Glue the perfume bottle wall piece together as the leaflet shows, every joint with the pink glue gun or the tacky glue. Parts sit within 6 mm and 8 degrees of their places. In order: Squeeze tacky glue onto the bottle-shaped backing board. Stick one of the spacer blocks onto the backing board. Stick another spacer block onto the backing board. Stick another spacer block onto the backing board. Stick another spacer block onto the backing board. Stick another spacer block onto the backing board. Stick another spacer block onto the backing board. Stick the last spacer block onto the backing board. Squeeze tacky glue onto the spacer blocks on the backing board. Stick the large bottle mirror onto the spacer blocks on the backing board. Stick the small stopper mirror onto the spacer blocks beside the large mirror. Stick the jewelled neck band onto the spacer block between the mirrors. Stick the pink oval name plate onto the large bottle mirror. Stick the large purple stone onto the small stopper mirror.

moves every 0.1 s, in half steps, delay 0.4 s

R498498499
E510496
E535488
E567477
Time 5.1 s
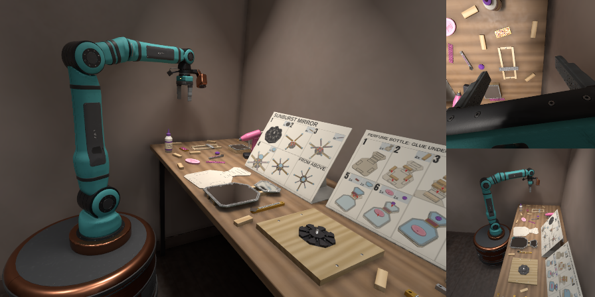C517 R448541610500600500439500579110

E591468
E595466
E577473
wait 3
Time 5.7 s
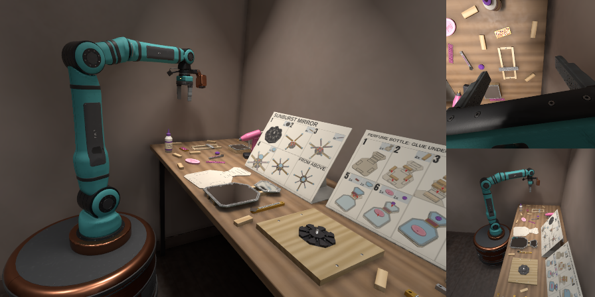C517 R448541610500600500439500579110

hold
hold
hold
hold
R509482482500502500500
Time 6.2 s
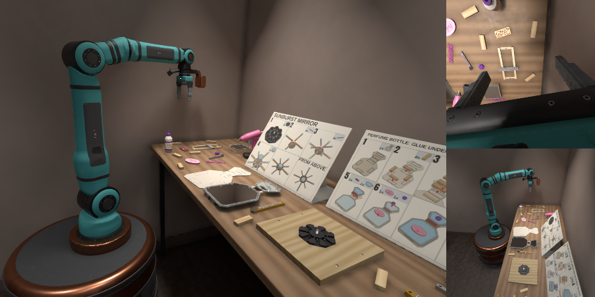C517 R448541610500600500439500579110

R520466465500506500500
R535440438500508500500
R546422419500510500500
R556410404500510500500
R562406397500510500500
R564406391500510500500
R565410389500512500500
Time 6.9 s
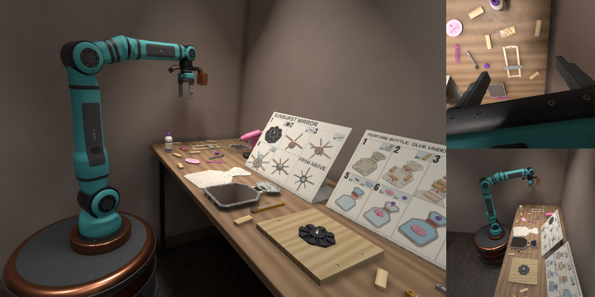C517 R452534603500600500442500581110

R565422387498512499500
R563440393498512499500
R551474412498510499500
R535504437498508499500
R518514464
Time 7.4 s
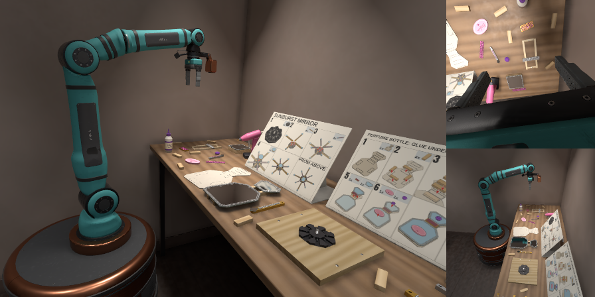C517 R465517582499600501448499585110

R507512483
hold
hold
hold
hold
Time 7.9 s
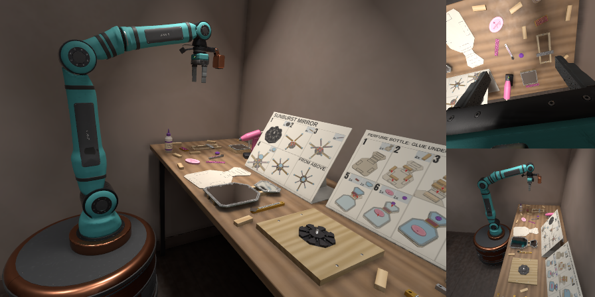C517 R472515570500600500452500588110

hold
hold
R496496498
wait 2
B499498500
B495492500
B490484500
B485475500
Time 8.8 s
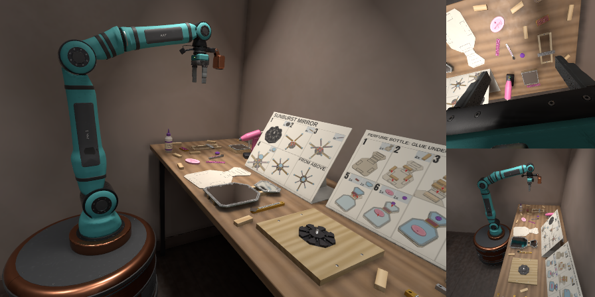C517 R472515570500600500452500588110

B480466500
B475458500
B471452500
B468447500
B465443500
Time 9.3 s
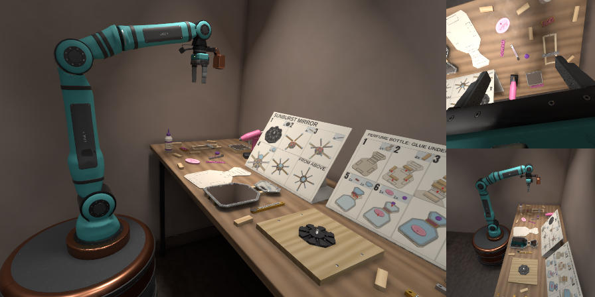C517 R473515559500600500452500588110

B463439500
B463437500
B463437500
B463439500
B464442500
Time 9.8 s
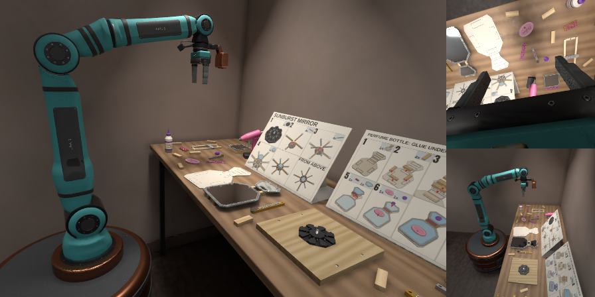C517 R476515527500600500452500588110

B467445500
B470450500
B474456500
B478464500
B483471500
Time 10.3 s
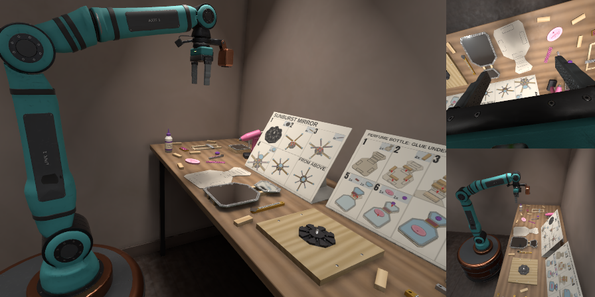C517 R481515491500600500452500588110

B488480500
B493489500
hold
hold
hold
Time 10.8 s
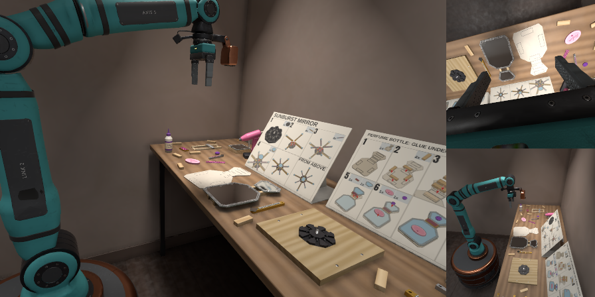C517 R483515471500600500452500588110

hold
R513496480499500497500
R534494462500500496500
R563490430498500495500
R588486404499500493500
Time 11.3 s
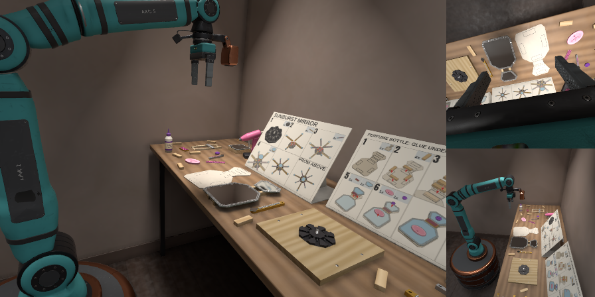C517 R483515470500600500452500588110

R603486385
R611484376499500493500
R614486373498500492500
R614486373
R615486371498500492500
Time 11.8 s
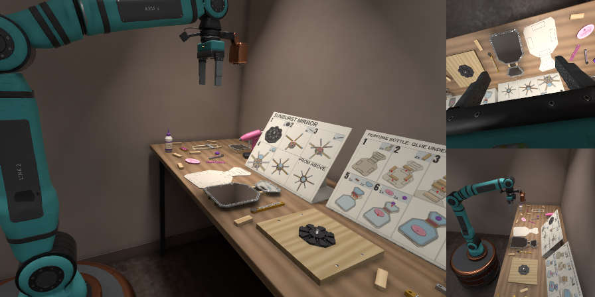C517 R495514458503600500452501588110

R615488371497502494500
R615488371497502494500
R614490373497500494500
R615490373497500494500
R615492373498500492500
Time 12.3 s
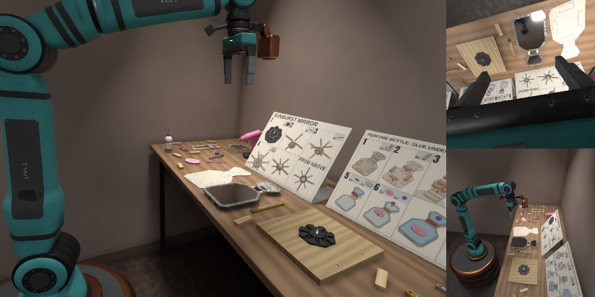C517 R518512433507600500453504588110

R615492373
R615494373498500492500
R615496373
R615498373497500494500
R614500375497500494500
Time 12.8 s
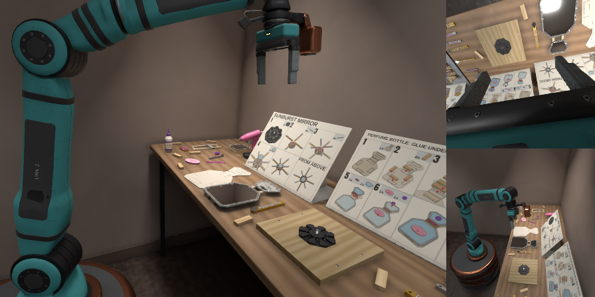C517 R541510409510599499453506588110

R614502375498500492500
R614508375498500492500
R611512376498500492500
R608522381498500492500
R598532391497500492500
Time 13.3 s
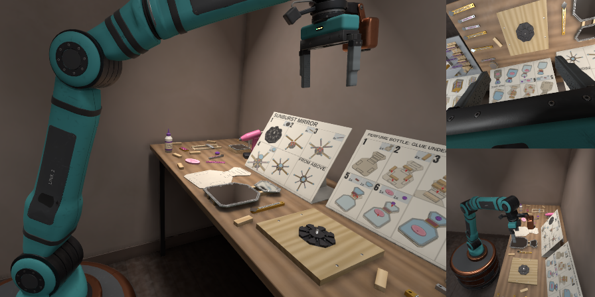C517 R564510384514599498453509588110

R576540416
R550542443498502495500
R525530470
R509514487
hold
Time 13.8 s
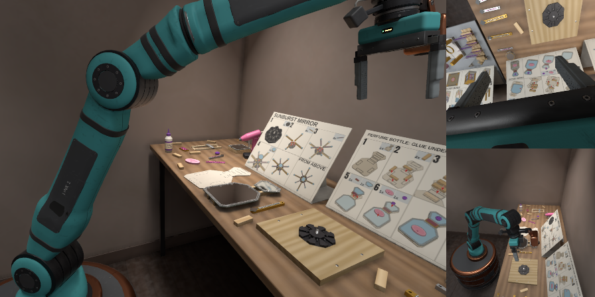C517 R585515361519598497454511588110

R499500497498500499500
hold
hold
E500502
E500519
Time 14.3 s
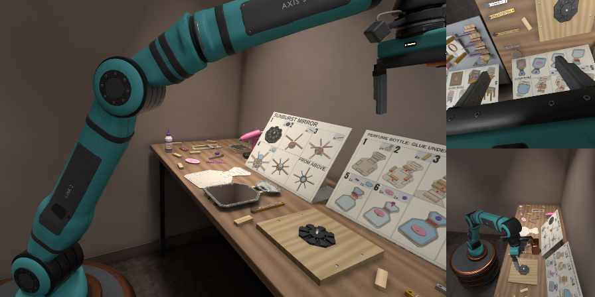C517 R589519357520598496455513588110

E500548
E500580
E500598
E500595
E500569
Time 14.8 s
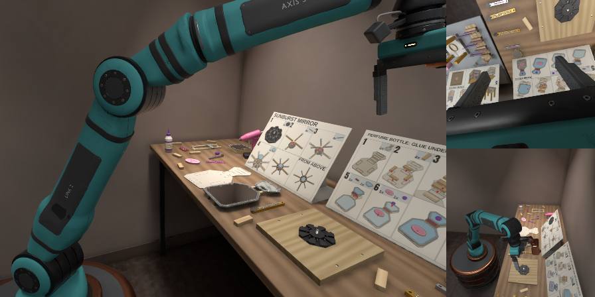C517 R589519357520598496455513588110

hold
hold
hold
hold
hold
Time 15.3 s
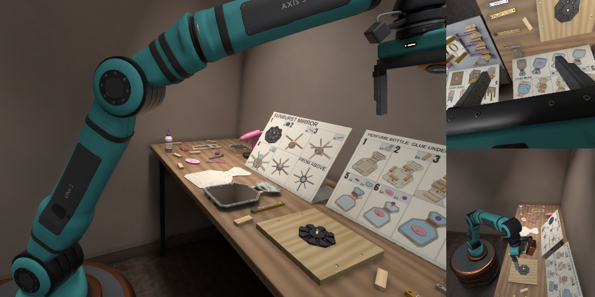C517 R589519357520598496455513588110

hold
R481504519503508508500
R465512543504516518493
R439524581505522525500
R420534612506526529495
R403540634507526529500
R397544642508526529497
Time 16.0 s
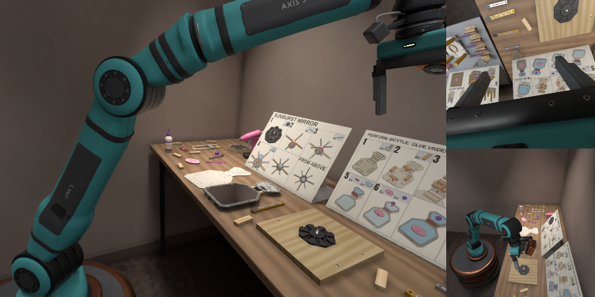C517 R587520359517598496457511590105

R397546643507524528500
R396546645506524527497
R397546647505522524500
R396546647506522524500
R396546647507520524500
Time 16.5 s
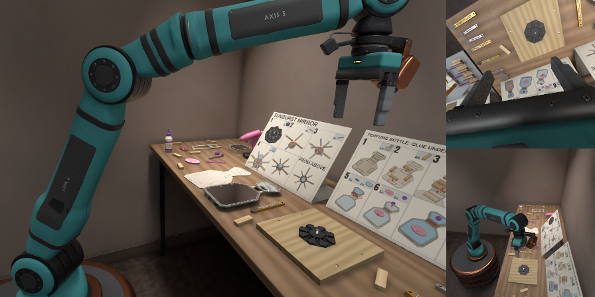C517 R570529384497600499472500596097

R396546647508520524495
R397546648506520523500
R398546646507520523500
R397546646506520523500
R397544647506520523496
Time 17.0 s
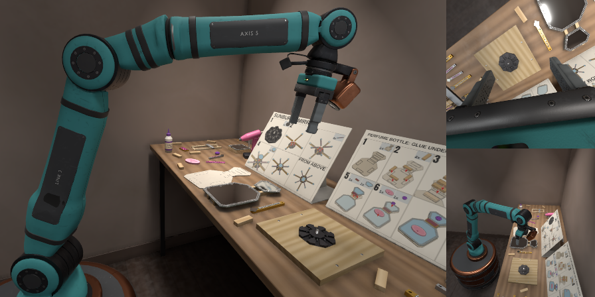C517 R550538412481598504487493599089

R398544648507520520500
R398544649506520520500
R399544648506520520500
R399546647507520522495
R399546648508520521500
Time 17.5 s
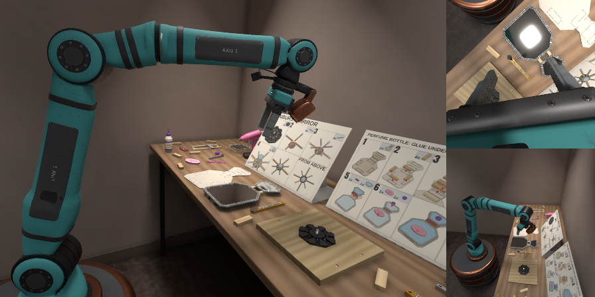C517 R531548441467594511502489599085

R399544648506518521500
R399544649507518521500
R399546649506520521496
R400546648506520521500
R400544647507520521500
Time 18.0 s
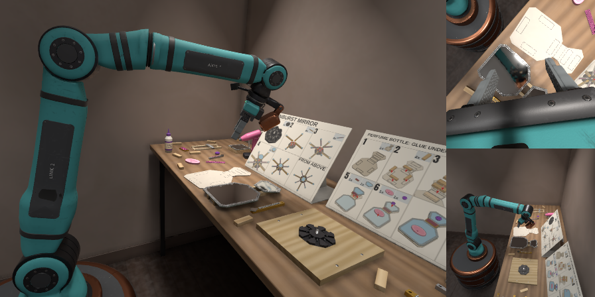C517 R511557470457588519516487598080

R399544648507520521500
R399544648507520523500
R400544647507520523500
R401544647508520523500
R400546648508522521500
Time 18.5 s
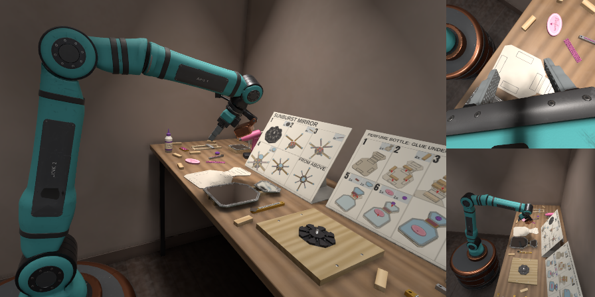C517 R492567498447581527530488595076

R401546648507522521500
R400546647506522524500
R401544647507522523500
R401544646507524526500
R401544644508524526500
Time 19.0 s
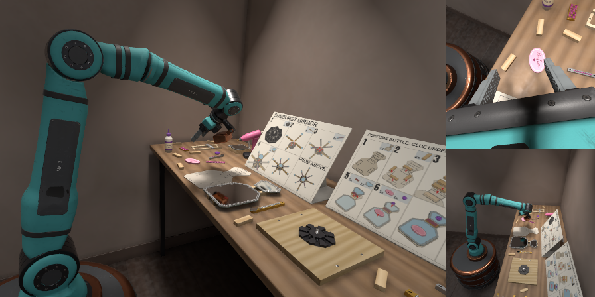C517 R472576527440571537544490589076

R405542636509524525500
R412538621507524524500
R427532598508522521500
R443524573506518518500
R461516547
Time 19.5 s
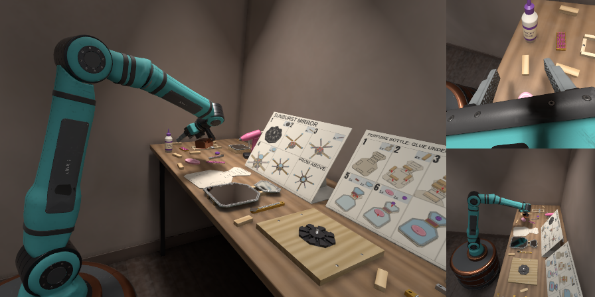C517 R453586555436559549558496582076

R476508528
R488504513
hold
hold
hold
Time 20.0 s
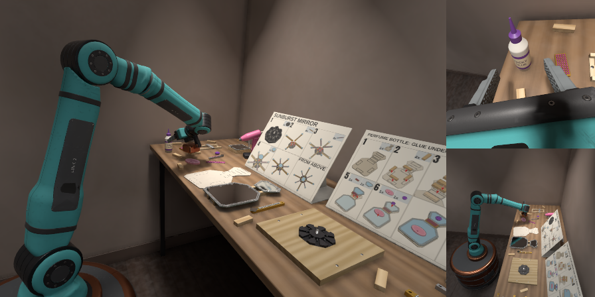C517 R442591570435551557566500575076

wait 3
R502496496
hold
hold
R500496497
hold
hold
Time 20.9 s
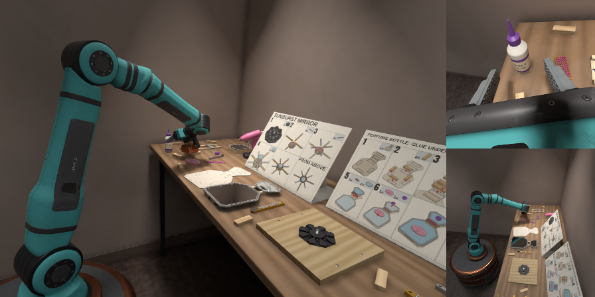C517 R441591571435550557566500575076

R485504510
R467510524
R451518538
R444522542
R451520538
R463514528
R479508516
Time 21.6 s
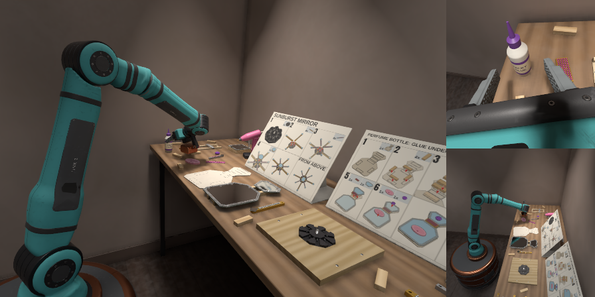C517 R438593574435550557566500575076

hold
hold
hold
hold
R500496497500500500460
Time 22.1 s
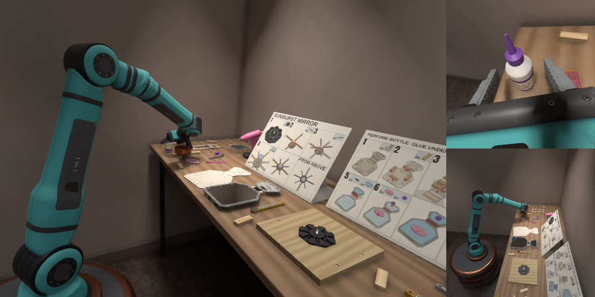C517 R431596580435550557566500575076

R500496497500500500460
R500496497500500500460
R499496499500500500460
R499496499500500500490
R499496499500500500490
R500490497500500500490
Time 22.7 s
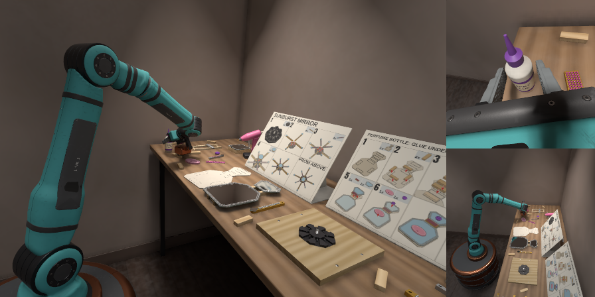C517 R431596580435550557566500575039

R500476497
R503456492495500494500
R509432484484502485500
R526426460466502468500
R551438428449504452500
R576462394435504437500
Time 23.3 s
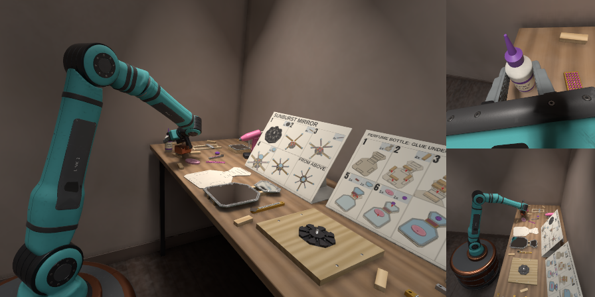C517 R431594580436551557567500575039

R597484369428504430500
R609498353425504428500
R615508342424506428500
R617514338425506428500
R619514335426506427500
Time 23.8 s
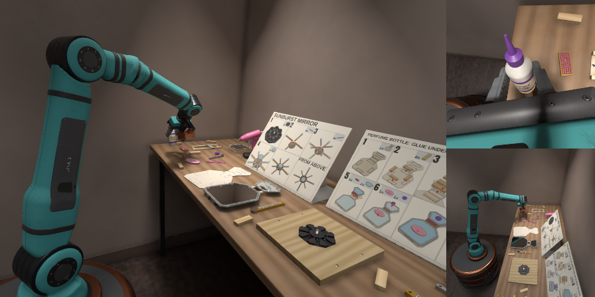C517 R440584566457583536568504573039

R617516338424504429500
R616516337423504430500
R614516339424504429500
R611514341423504427500
R604512352425504428500
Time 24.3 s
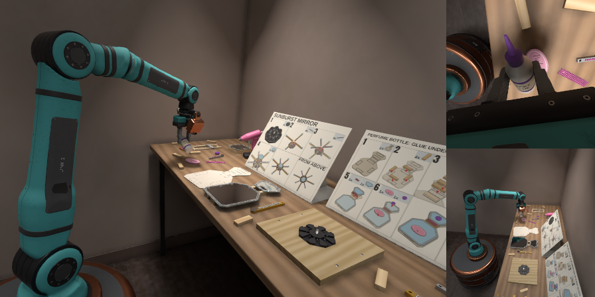C517 R463587535502599490573505568039

R592508368425504431500
R573504397433504436500
R548500428445502447500
R528496458460500463500
R512496479
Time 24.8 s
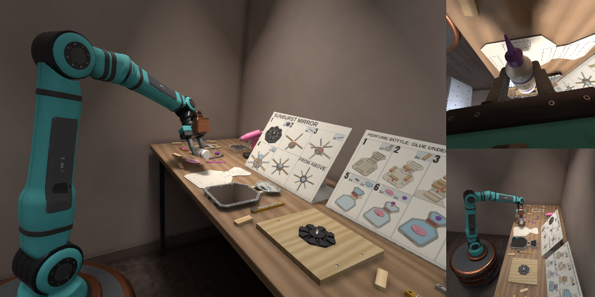C517 R484591505543572445577503563039

R505498491489500491500
hold
hold
hold
hold
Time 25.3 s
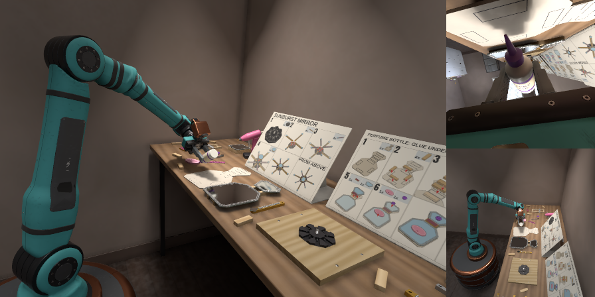C517 R490591496556543429578500562039

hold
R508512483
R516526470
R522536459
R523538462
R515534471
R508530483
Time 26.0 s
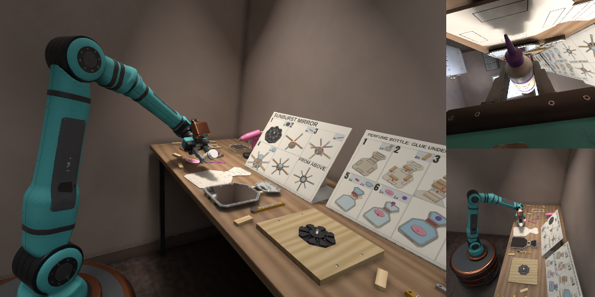C517 R491592496556542429578500562039

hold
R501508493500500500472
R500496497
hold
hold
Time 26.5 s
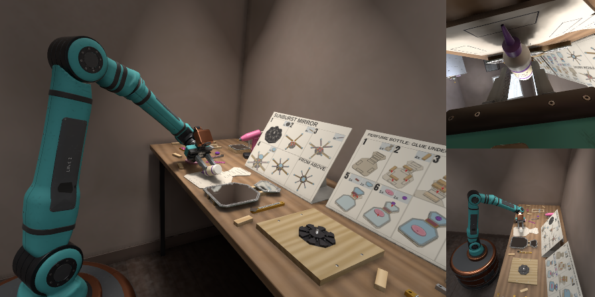C517 R494599490556542429578500562029

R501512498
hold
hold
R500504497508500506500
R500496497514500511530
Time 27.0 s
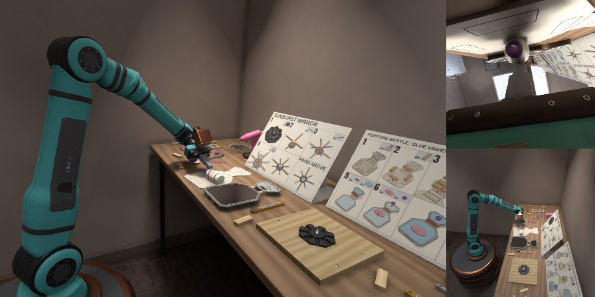C517 R494598490557540428578500562000

R498492499522500517500
R498488499530500524540
R497488500535500527540
R496490502539502531535
R495496503541502532500
R493498505542502531500
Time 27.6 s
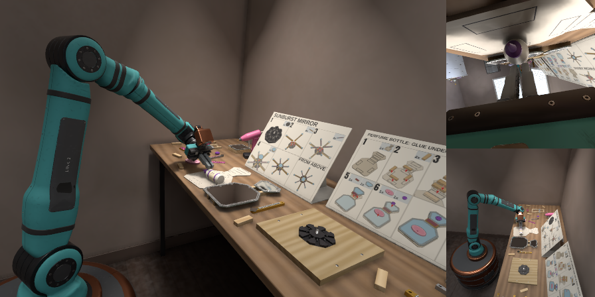C517 R494597490554548431579500562029

R494498505539500528500
R492500507538500527500
R495500506530500523500
R496500505524500518500
R498498503516500512500
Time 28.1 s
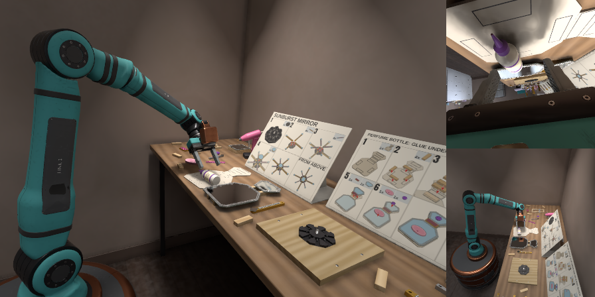C517 R494597491541574447579500561075

R497498500
hold
hold
hold
hold
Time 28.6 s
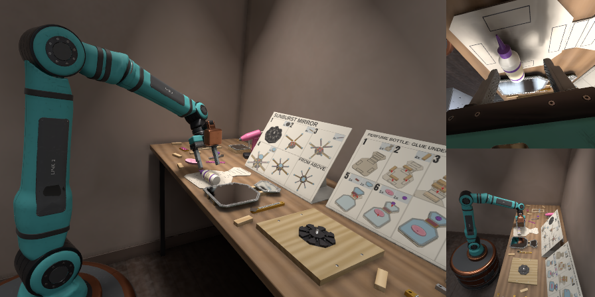C517 R493597492530587461579500561075

hold
R498500499
hold
hold
R498498499
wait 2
R494512485500502500500
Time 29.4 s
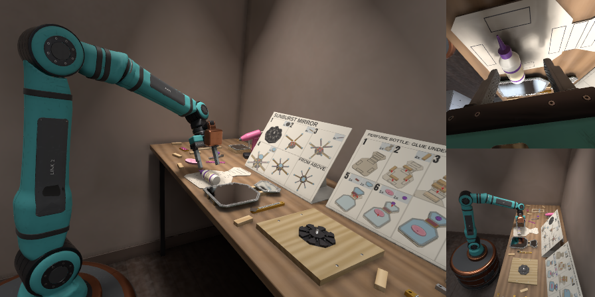C517 R493597492530587462579500561075

R492526471
R492544458
R495552454500502500500
R501548463
R503536472
R504520485
hold
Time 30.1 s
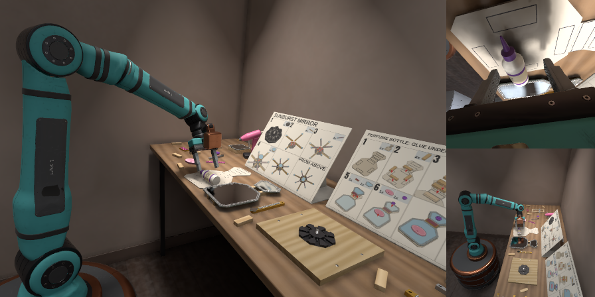C517 R492602488529587461580500561075

hold
hold
hold
R498498499500500500460
R498498499500500500460
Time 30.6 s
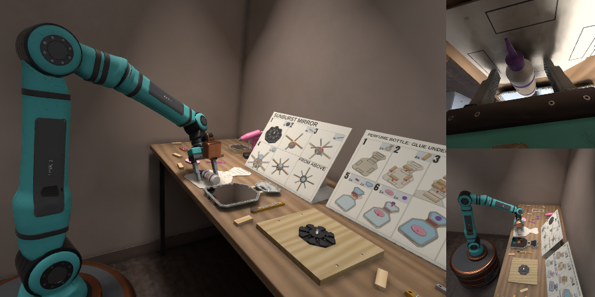C517 R492608484529587461580500560075

R498498499500500500460
R500498497500500500460
R501498498500500500490
R501498498500500500490
R500492500501500498490
R498482499
